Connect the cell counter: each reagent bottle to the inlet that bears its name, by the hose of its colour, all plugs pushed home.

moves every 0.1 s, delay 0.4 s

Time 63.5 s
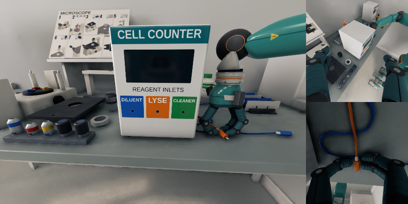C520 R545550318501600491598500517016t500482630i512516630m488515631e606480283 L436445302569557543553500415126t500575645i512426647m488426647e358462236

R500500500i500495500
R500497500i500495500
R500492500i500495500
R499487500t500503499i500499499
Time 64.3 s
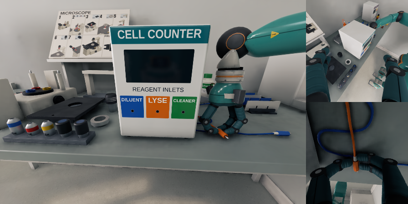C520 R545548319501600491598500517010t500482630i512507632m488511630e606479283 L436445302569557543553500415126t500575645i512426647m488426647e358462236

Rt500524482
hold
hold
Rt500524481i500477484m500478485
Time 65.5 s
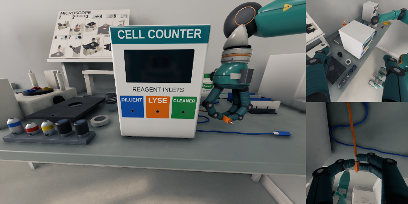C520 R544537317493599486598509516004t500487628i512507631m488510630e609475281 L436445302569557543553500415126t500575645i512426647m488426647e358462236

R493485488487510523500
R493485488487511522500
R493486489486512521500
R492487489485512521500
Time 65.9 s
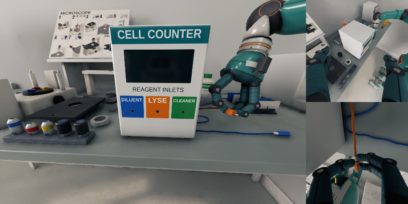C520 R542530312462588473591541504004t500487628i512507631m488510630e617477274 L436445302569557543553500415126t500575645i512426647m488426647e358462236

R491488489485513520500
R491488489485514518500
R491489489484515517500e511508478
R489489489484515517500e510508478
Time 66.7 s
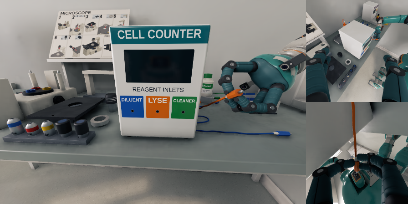C520 R533516302411535472545574449004t500487628i512507631m488510630e627486257 L436445302570557543553500415126t500575645i512426647m488426647e358462236

R486493492481516513500
R485495492481516511500
R483495493480516510500
R482496494479515510500
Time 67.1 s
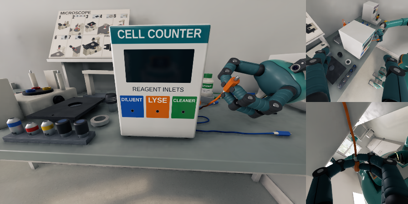C520 R528511299401509488514564424004t500487628i512507631m488510630e630490247 L436445302570557543553500415126t500575645i512426647m488426647e358461236

R481498495479515510500
R479502496478514509500
R478505498477514508500
R477509500477513507500
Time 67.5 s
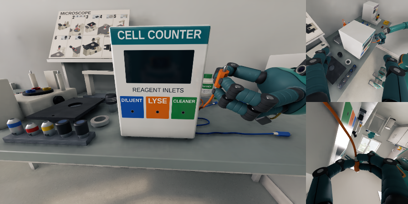C520 R521508296401492513485538409004t500487628i512507631m488510630e632496237 L436445302569557543553500415126t500575645i512426647m488426647e358462235

R476513502476512507500
R476519504475511506500
R477523504475510506500
R479526505475510505500
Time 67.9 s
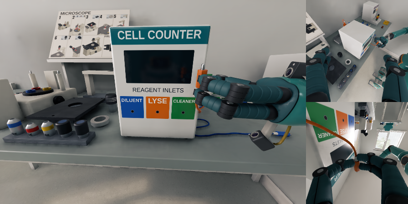C520 R513508295408487537462504407004t500487628i512507631m488510630e628509231 L436445302569557543553500415126t500575645i512426647m488426647e358462235

R481527505474508504500
R485525504473507503500
R488522503472506502500e477518504
R491518502472504501500e482512512
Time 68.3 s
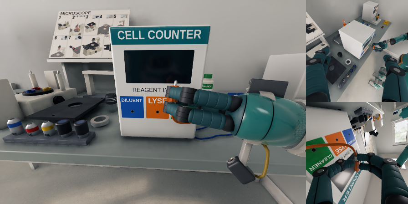C520 R503515297416496555450467420004t500487628i512507631m488510630e616526227 L436445302569557543553500415126t500575645i512426647m488426647e358462235

R494513501472502500500e489504521
R496509501473500499500
R497506501473499498500
R499503500472497497500
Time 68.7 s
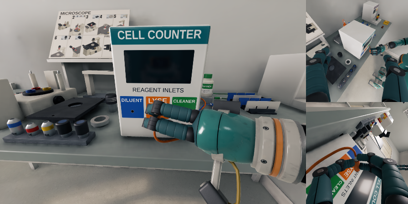C520 R496527299423519560445434449004t500487628i512507631m488510630e602538228 L436445302569558543553500415126t500575645i512426647m488426647e358462236

R500499499473495496500
R500497500477494496500
R500496499481494497500
R501496499486495498500
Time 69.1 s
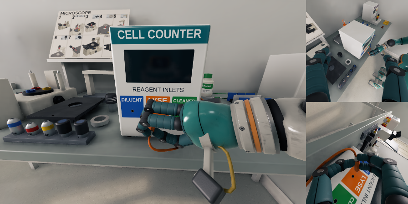C520 R494531299423543547443420479004t500487628i512507631m488510630e601534242 L436445302569557543553500415126t500575645i512426647m488426647e358462236

R500496499491497498500
R500498499495498499500
hold
hold
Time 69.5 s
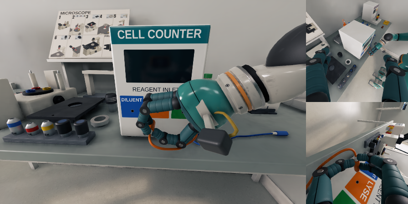C520 R494531298422558526440420498004t500487628i512507631m488510630e601528254 L436445302569557543553500415126t500575645i512426647m488426647e358462236

hold
R501499501500501500500
R502498501
R504497501499501500500
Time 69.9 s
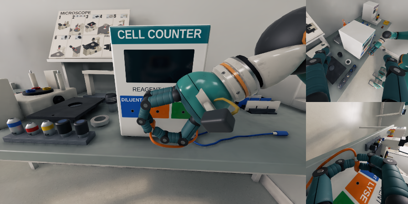C520 R494530297423561517438421503004t500487628i512507631m488510630e601525258 L436445302569557543553500415126t500575645i512426647m488426647e358462236

R504497502499502500500
R504497503499502500500
R503497504
R502498505499501500500
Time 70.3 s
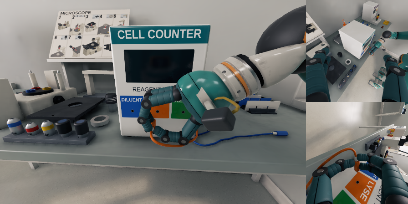C520 R495530298423561518438421503004t500487628i512507631m488510630e602525258 L436445302569557543553500415126t500575645i512426647m488426647e358462236

R501499505499502500500
R501499505
R501499505
R501500505
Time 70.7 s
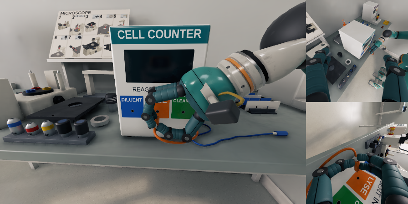C520 R496529299423561519438421506004t500487628i512507631m488510630e602524258 L436445302569557543553500415126t500575645i512426647m488426647e358462236

R500500505
R500500505
R500500505
R501500505
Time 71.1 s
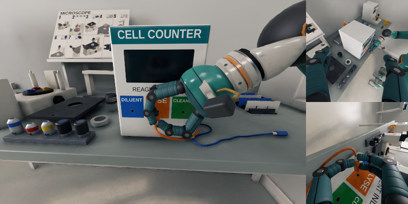C520 R497528301424562519438422507004t500487628i512507631m488510630e602524259 L436445302569557543553500415126t500575645i512426647m488426647e358462236

R501500504
R501500504
R501499504
R501499504
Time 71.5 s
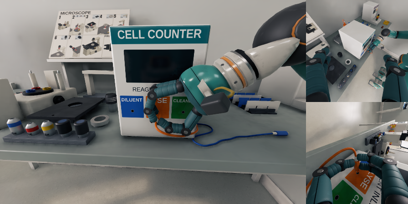C520 R497528303424562519438422507004t500487628i512507631m488510630e602523260 L436445302569557543553500415126t500575645i512426647m488426647e358462236

R502500506
R502500508
R502499509
R502499510
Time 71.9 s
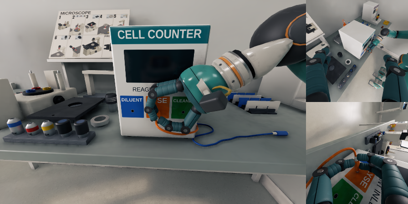C520 R497528305424562519438422507005t500487628i512507631m488511631e602523261 L436445302569557543553500415126t500575645i512426647m488426647e358462236

R502500511e497501501
R502500512
R503500513
R503499515
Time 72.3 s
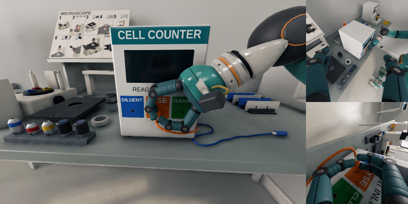C520 R497528306423562518438422507005t500487628i512507631m488511631e602523261 L436445302569557543553500415126t500575645i512426647m488426647e358462236

R503499516
R502500515
R503500516
R503500518
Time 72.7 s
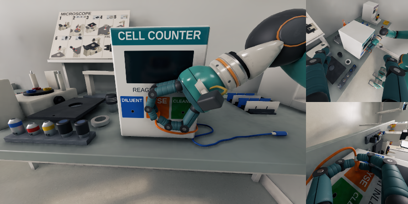C520 R497529306423562518438422507004t500487628i512507631m488511631e601523262 L436445301569557543553500415126t500575645i512426647m488426647e358462236

R500500502500501500500
hold
Rt500525481i500477483m500476484
hold
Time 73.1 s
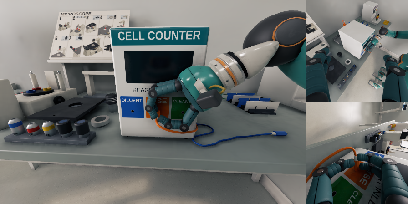C520 R497529307423562518438422507005t500487628i512507631m488511631e601523262 L436445301569557543553500415126t500575645i512426647m488426647e358462236

R500500503
hold
R501500502501501500500
R501500501
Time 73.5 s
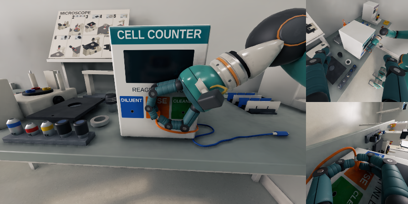C520 R497529306423562518439421508004t500487628i512507631m488511631e601523261 L436445302569557543553500415126t500575645i512426647m488426647e358462235

R501500500
hold
hold
hold
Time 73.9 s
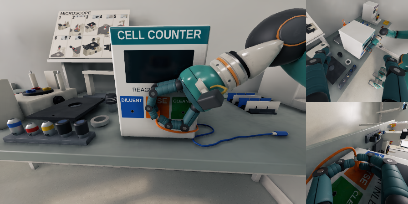C520 R497529307423561519439421507004t500487629i512507631m488511631e601523261 L436445302569557543553500415126t500575645i512426647m488426647e358462236

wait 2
R501499500t500523483i500479485m500479485
Rt500512491i500492492m500490492
R502498499t500497499i500507498m500504498
R503497498t500492501i500513499m500509499
R507494495t500490501i500514499m500510499
R513490492499501500500i500510500
R521487489497502499500t500497500i500504500m500503500
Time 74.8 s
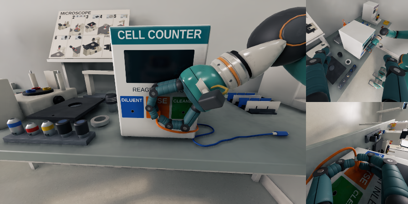C520 R498528306424562519439421507005t500487629i512508631m488511632e601523261 L436445302569557543553500415126t500575645i512426647m488426647e358462236

R528484486496503499500t500498500i500502500m500502500
R537483483493506498500
R545484481489510496500
R550488486486513493500m500501500
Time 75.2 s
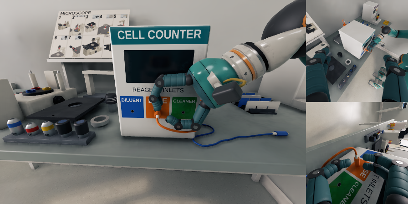C520 R502525304424562520439422509026t500478629i512521630m488521630e604522259 L436445302569557543553500415126t500575645i512426647m488426647e358462236

R551493492484516491500e527471484
R551497501483519489500e521471489
R549500508483520488500
R548502515484520487500
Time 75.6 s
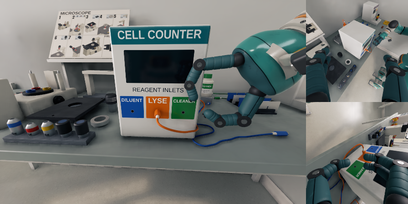C520 R519519297430568520437427526028t500477629i512522630m488522630e617514252 L436445302570557543553500415126t500575645i512426647m488426647e358462236

R547504519486521485500
R547506522488522485500
R547508524489522485500
R546512524491522485500
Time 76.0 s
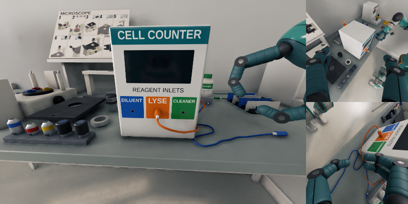C520 R541519298448583518438448559028t500476629i512522630m488522630e627501247 L436445302569557543553500415126t500575645i512426647m488426647e358462236

R545515523492522485500
R544521521492523485500
R541525519493524486500
R533530514493522487500
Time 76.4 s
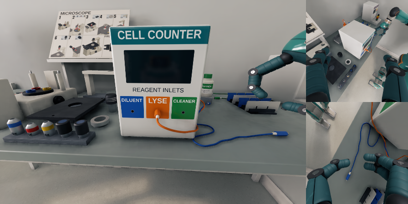C520 R562522308473595515453474584028t500476629i512522630m488522630e629490250 L436445302569557543553500415126t500575645i512426647m488426647e358462236

R523531509494519489500
R513527505495514492500
R506520502497509495500
R502511500498504498500
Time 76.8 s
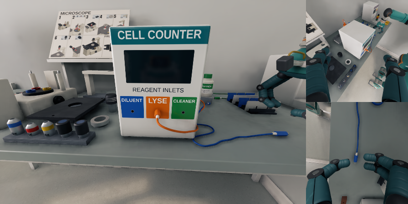C520 R581532317498600508481492598028t500476629i512522630m488522630e628488254 L436445302569557543553500415126t500575645i512426647m488426647e358462235

hold
R499500500500500500500
hold
hold
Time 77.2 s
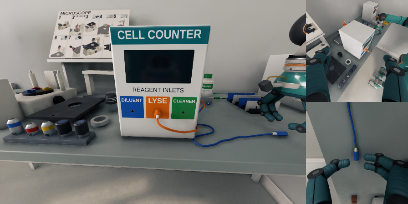C520 R586542319509600500499500600028t500476629i512522630m488522630e624492258 L436445302569557543553500415126t500575645i512426647m488426647e358462235

R499502500
R497503499500499500500
R497504499
R498505499501499499500
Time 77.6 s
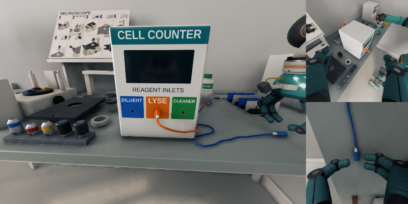C520 R586543319509600500499500600028t500476629i512522630m488522630e624493258 L436445302569557543553500415126t500575645i512426647m488426647e358462236

R499505499
R499505500500499500500
R499505501
R500505500
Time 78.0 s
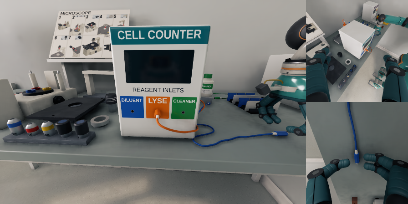C520 R585544318509600500499500600028t500476629i512522630m488522630e624494258 L436445302569557543553500415126t500575645i512426647m488426647e358462235

R500505500
R500505500
R500505500
R500505500
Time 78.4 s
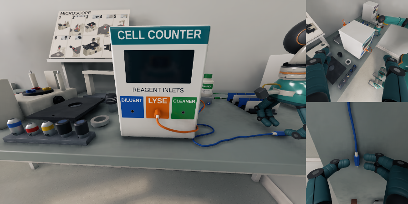C520 R585546318510600500497500600028t500476629i512522630m488522630e624495258 L436445302569557543553500415126t500575645i512426647m488426647e358462236

R500504500
R500503500
R500503500
R500503500
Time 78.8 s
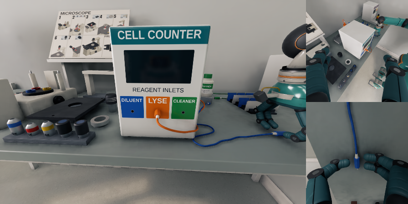C520 R585549318510600501497500600028t500476629i512522630m488522630e623496258 L436445302569557543553500415126t500575645i512426647m488426647e358462235

R500503500
R500503500
R500503500
R500504499i500501501
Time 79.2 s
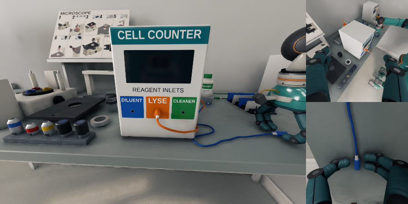C520 R585550318510600501497500600028t500476629i512522630m488522630e623496257 L436445302569557543553500415126t500575645i512426647m488426647e358462235

R500500500
Ri500501502
Ri500501502
hold
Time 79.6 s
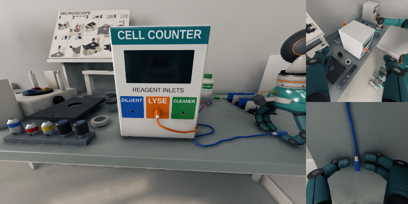C520 R585551318510600501497499600028t500477629i512521629m488522630e623497257 L436445302569557543553500415126t500575645i512426647m488426647e358462236

Ri500502502
hold
Rt500503500i500498501m500497500
R500501499t500505500i500496501m500495500
R499501499i500495500
Rt500504500i500495500m500495500
Ri500495500m500495500
Rt500502500m500495500
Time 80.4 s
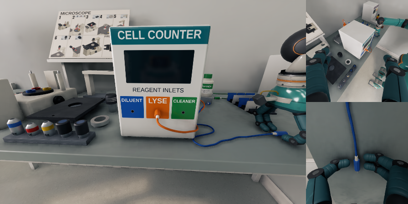C520 R585550318510600501497500600028t500477629i512521630m488522630e623497257 L436445302569557543553500415126t500575645i512426647m488426647e358462236

Rt500503500i500496501m500495500
Rt500503500i500496501m500495500
Rt500504500i500496501m500495500
Rt500499500i500496501m500500499
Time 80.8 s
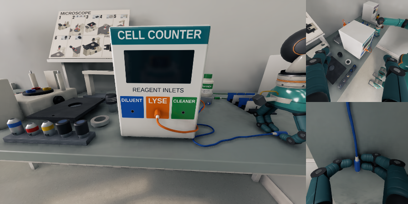C520 R585550318510600501497500600016t500482629i512515630m488515630e623497257 L436445302569557543553500415126t500575645i512426647m488426647e358462236

Ri500495501m500501500
R500498500t500501499i500501500m500499499
R500494500t500511494i500495496m500491496
R500488500t500521487i500488491m500483491
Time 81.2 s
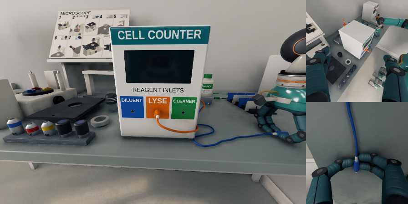C520 R585550318510600501497500600010t500484630i512511630m488511631e623497257 L436445302569557543553500415126t500575645i512426647m488426647e358462236

R500483500t500526480i500480485m500478485
R500480500t500524481i500480486e503486503
R500479501m500478485e505480503
R500486500e503485503
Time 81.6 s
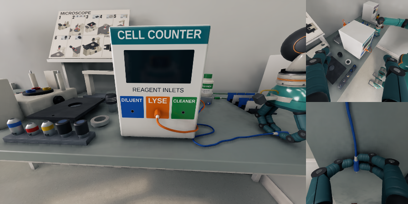C520 R585549318510600501497500600007t500486629i512509630m488511630e623496258 L436445302569557543553500415126t500575645i512426647m488426647e358462236

R500495500t500524481i500480486m500477485
hold
hold
hold
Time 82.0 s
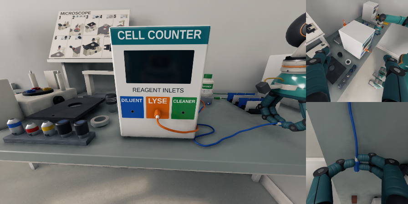C520 R585541318510600501497500600005t500488628i512508629m488511630e624491259 L436445302569557543553500415126t500575645i512426647m488426647e358462235

hold
hold
hold
hold
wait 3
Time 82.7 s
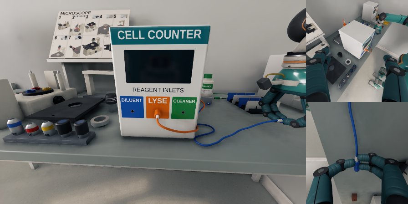C520 R585540318510600500497500600005t500488629i512509630m488511630e625489259 L436445302569557543553500415126t500575645i512426647m488426647e358462235

hold
hold
hold
hold
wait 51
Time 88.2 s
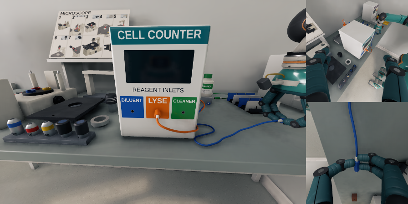C520 R585540318510600500497500600005t500488629i512508629m488511630e625489259 L436445302569557543553500415126t500575645i512426647m488426647e358462235

hold
R499491497502497502500
R498481493505493505500
R496472488508489509500
R494468484510486513500
R489464482512484515500
R484462482512483516500
R479460482512482516500
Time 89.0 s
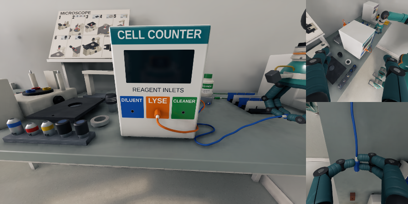C520 R584535316505600506491494599005t500488629i512508629m488511630e627487256 L436445302569557543553500415126t500575645i512426647m488426647e358462235

R474461483512482515500e508489470
R470463484511483514500e504503481
R467465486510485512500
R463468487509486509500
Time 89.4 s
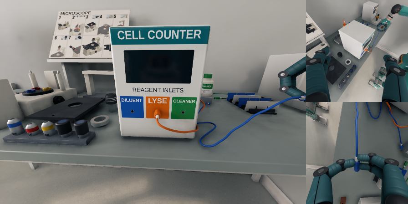C520 R578519309479595521471473592005t500488629i512508629m488511630e635476240 L436445302570557543553500415126t500575645i512426647m488426647e358462236

R459472488507487507500
R458476490506488503500
R458480492505489501500
R459485493503491499500t500524480i500479487m500476485e489491537
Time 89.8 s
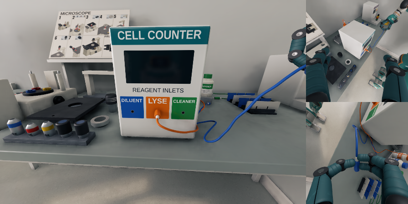C520 R562501301454584529456451575004t500488629i512508629m488511630e637474232 L436445302569557543553500415126t500575645i512426647m488426647e358462235

R459489494502492497500e483503549
R457492494501491494500e474508561
R454494494501491492500e462505568
R450498495501490489500t500525479i500479485m500476483
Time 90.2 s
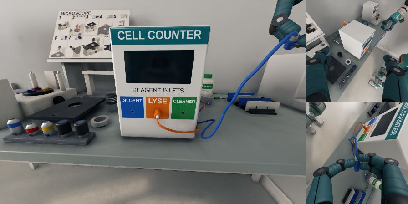C520 R546493297448581527447445565004t500488629i512508629m488510631e635470240 L436445302569557543553500415126t500575645i512426647m488426647e358462235

R448503495501490486500
R447508496500489484500
R448513496499489482500
R450520497499488480500
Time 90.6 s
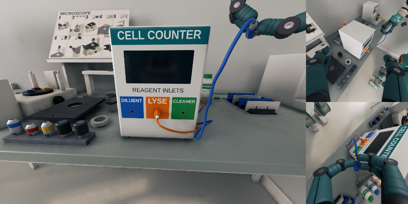C520 R527490294454586522433450556004t500488629i512507630m488510631e624472265 L436445302569558543553500415126t500575645i512426647m488426647e358462235

R452525498499487479500e426476528
R457531500499486479500e433476518
R462536502499485480500e434487510
R469542504499485481500e443494505
